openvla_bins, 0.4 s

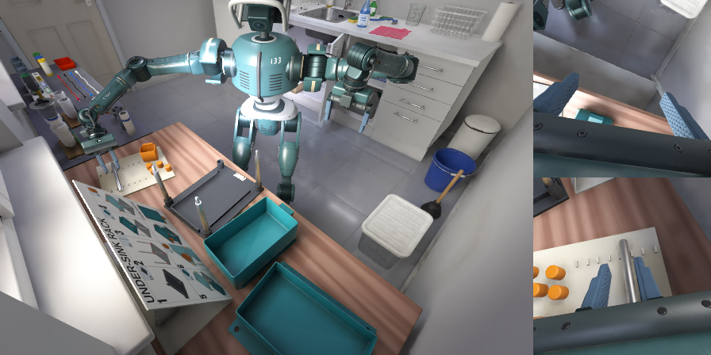R -602 -37 967, 38 92 9, -83 39 -41, 32. L 258 -183 824, 0 70 72, 81 42 -40, 110. Base. Camera 742, 0 -70 -71

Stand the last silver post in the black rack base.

125 130 130 128 133 127 74 128 128 128 128 128 128 255 128 128 128
